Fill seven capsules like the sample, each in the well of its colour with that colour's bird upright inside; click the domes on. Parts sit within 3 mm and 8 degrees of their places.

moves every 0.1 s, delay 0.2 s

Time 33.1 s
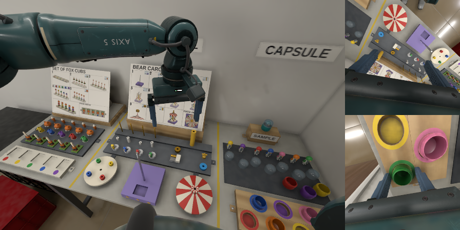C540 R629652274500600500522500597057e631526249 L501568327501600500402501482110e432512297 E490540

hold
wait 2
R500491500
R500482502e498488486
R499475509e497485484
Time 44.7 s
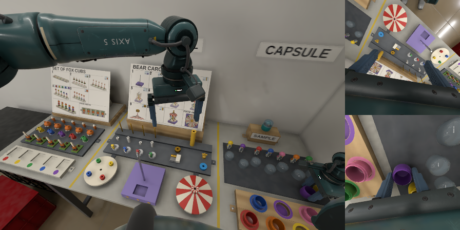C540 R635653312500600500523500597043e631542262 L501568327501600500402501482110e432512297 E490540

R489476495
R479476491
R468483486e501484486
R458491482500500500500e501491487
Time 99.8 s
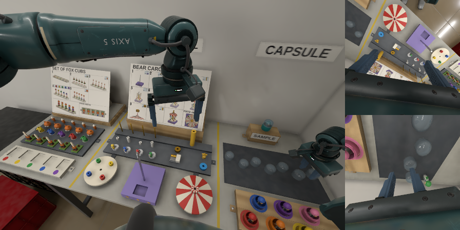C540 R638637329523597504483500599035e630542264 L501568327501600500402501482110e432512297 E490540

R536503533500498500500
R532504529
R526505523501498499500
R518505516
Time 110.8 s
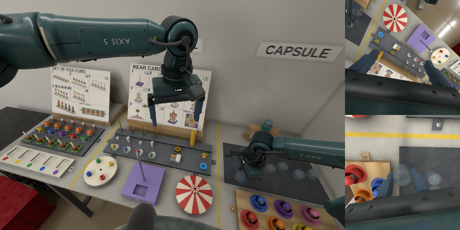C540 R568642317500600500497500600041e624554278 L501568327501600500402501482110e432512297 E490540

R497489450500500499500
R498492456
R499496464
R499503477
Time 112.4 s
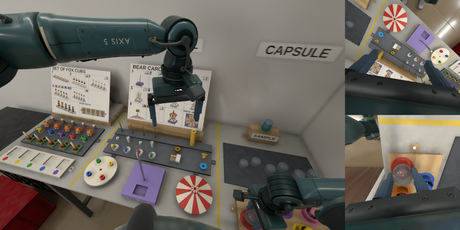C540 R567646288500600500497500600043e628552269 L501568327501600500402501482110e432512297 E490540

hold
hold
hold
R500503501
R500506501
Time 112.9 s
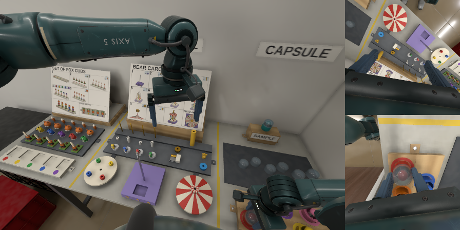C540 R567646288500600500497500600043e628552269 L501568327501600500402501482110e432512297 E490540

R500508500
R500510500
R501511500
R501511500
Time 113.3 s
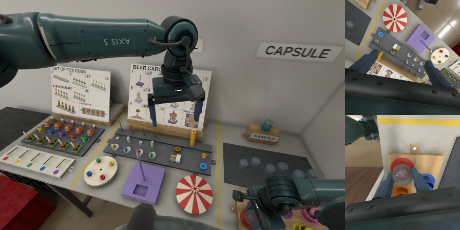C540 R567647288500600500497500600043e628552270 L501568327501600501402501482110e432512297 E490540

R501511500
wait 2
R501505500
R501501500500499500514
R501500500
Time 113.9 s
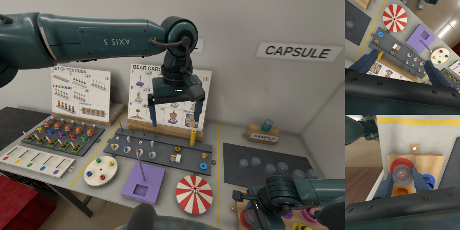C540 R567647289500600500497500600043e628552270 L502568327501600501402501483110e432513297 E490540

R500499500500500500500
hold
hold
hold
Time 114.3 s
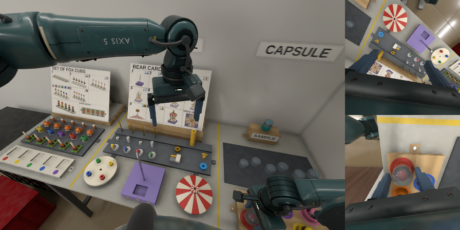C540 R567647288500600500496500600057e628552269 L501568327501600500402501482110e432512297 E490540

hold
hold
R500492500
R500483501
R502475507
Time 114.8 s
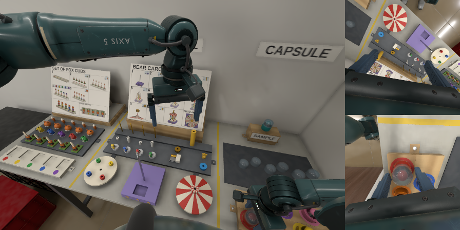C540 R567645288500600500496500600057e628551269 L501568327501600500402501482110e432512297 E490540

R505471515
R508476528
R512483540499500500500
R513489546
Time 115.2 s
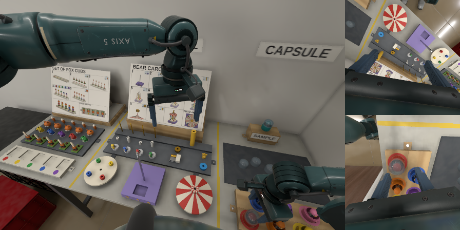C540 R569634296500600501496499600057e629546266 L501568327501600500402501482110e432512297 E490540

R513493547
R514496547
R514499547500500501500e493506518
R513501546e491505521
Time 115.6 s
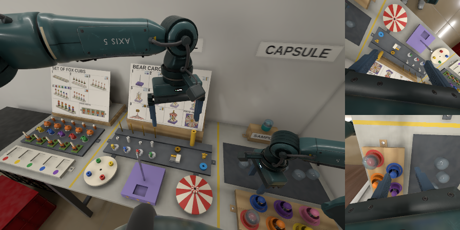C540 R575631317500600500496500600057e627548271 L501568327501600500402501482110e432512297 E490540

R513504547
R513512544
R512518540
R508525527
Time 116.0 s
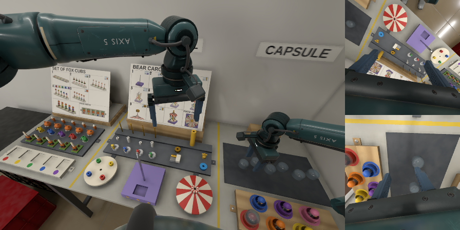C540 R581634337500600499496501600057e623552281 L501568327501600500402501482110e432512297 E490540

R504529514
R502524504
R501516500
R500509499
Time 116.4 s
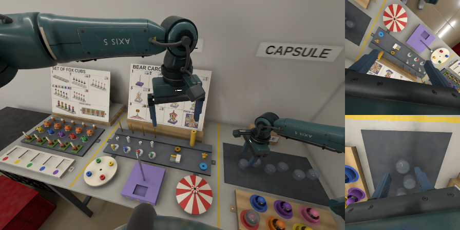C540 R583644345500600500496500600057e618557287 L501568327501600500402501482110e432512297 E490540

hold
hold
hold
R500505500
R500511500
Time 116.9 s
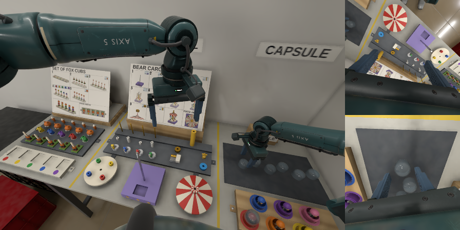C540 R583647345500600500496500600057e617558287 L501568327501600500402501482110e432512297 E490540

R500515500
R501516500
R500514500
R500510500
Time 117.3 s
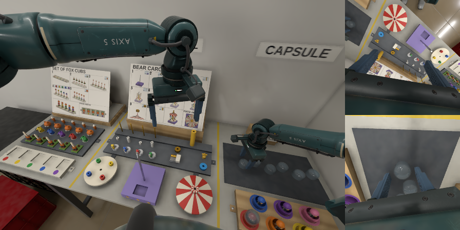C540 R583651345500600500496500600057e616561288 L501568327501600500402501482110e432512297 E490540

R500507500
R500504500500500500476
R500502500
R500502500
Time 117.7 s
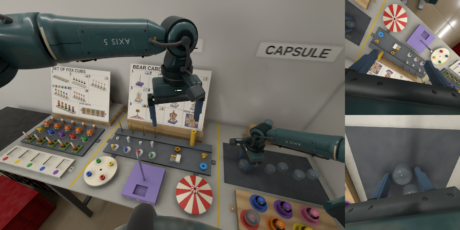C540 R583656345500600500496500600057e615562289 L501568327501600500402501482110e432512297 E490540

hold
hold
hold
hold
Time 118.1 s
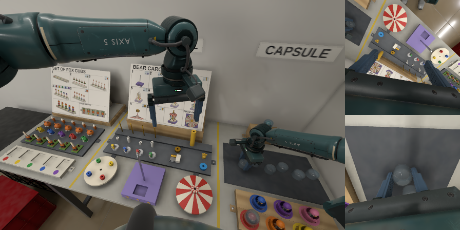C540 R583656345500600500496500600041e615563289 L501568327501600500402501482110e432512297 E490540

hold
R500495496
R499489490
R499485482
R498483473
R499482466
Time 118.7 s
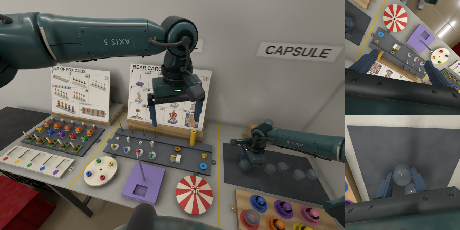C540 R583653342500600500496500600041e618560285 L501568327501600500402501482110e432512297 E490540

R498481462
R498482460
R498483459
R498483459
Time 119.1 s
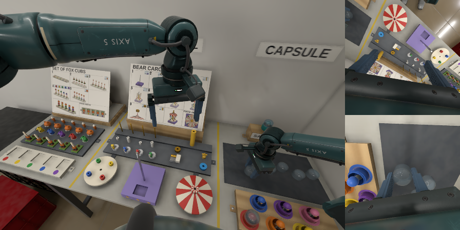C540 R582645327500600501496499600041e625552275 L501568327501600500402501482110e432512297 E490540

R497485461
R498489464
R498494471500500499500
R499502482
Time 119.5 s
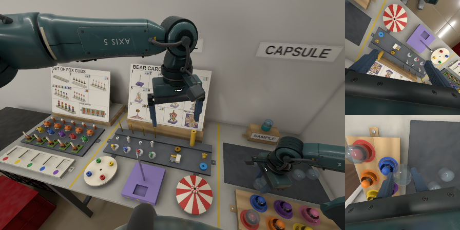C540 R581637309500600500496500600041e630544265 L501568327501600500402501482110e432512297 E490540

R499508492
R500506498
R500502500
hold
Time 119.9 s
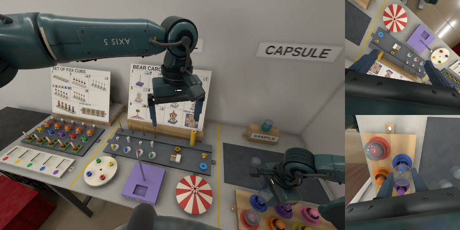C540 R581638302500600500496500600041e630543263 L501568327501600500402501482110e432512297 E490540

hold
R500506500
R499513500
R499515501
R500514501
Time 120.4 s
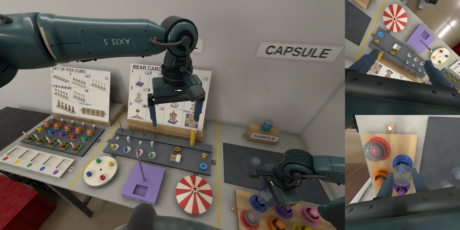C540 R581640302500600500496500600041e630544264 L501568327501600500402501482110e432512297 E490540

R500512500
R500508499
R500504500
hold
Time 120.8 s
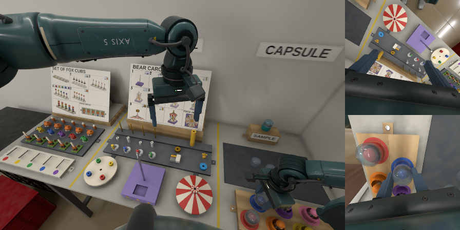C540 R580646302500600500496500600042e629547266 L501568327501600500402501482110e432512297 E490540

hold
hold
R501499500
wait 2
R501500500
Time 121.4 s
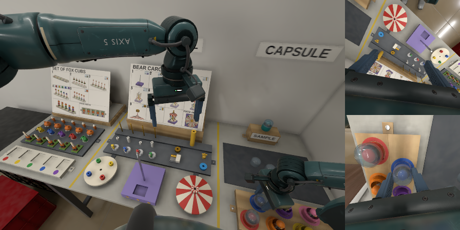C540 R581646302500600500496500600043e629547266 L501568327501600500402501482110e432512297 E490540

hold
hold
hold
R500503500
R500505500
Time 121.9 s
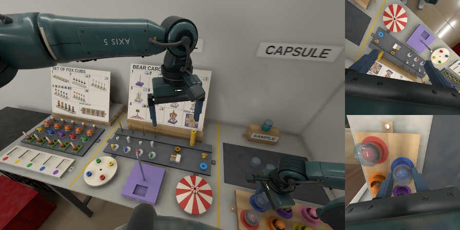C540 R581646302500600500496500600043e629547266 L501568327501600500402501482110e432512297 E490540

R500507500
R500509500
R500511500
R501511500
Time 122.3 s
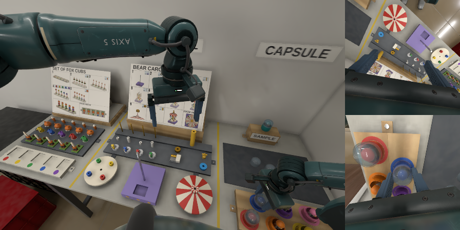C540 R581647302500600500496500600043e629547267 L502568327501600501402501482110e432513297 E490540

R501512500
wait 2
R501506500
R501502499500501500514
R501501499
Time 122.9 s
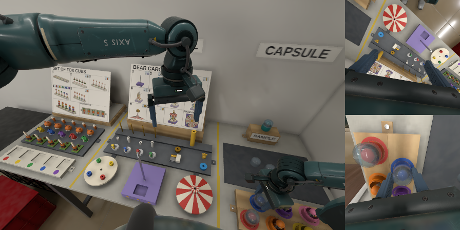C540 R581647302500600500496500600043e629547267 L502568327501600501402501483110e432513297 E490540

R500500500500500500500
hold
R500499500
hold
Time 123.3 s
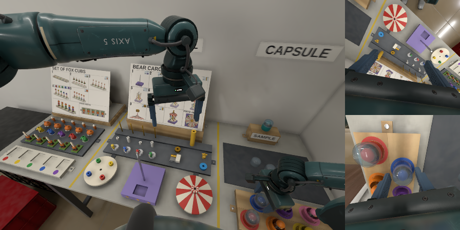C540 R581647302500600500497500600057e629547266 L501568327501600500402501482110e432512297 E490540

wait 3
R500492500
R501484501
R503476506
R505473514
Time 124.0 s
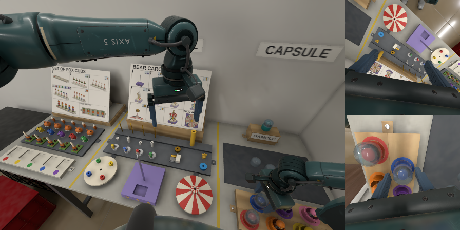C540 R581644302500600500497500600057e630545265 L501568327501600500402501482110e432512297 E490540

R510479526
R515488537
R516497542
R517502544500500501500
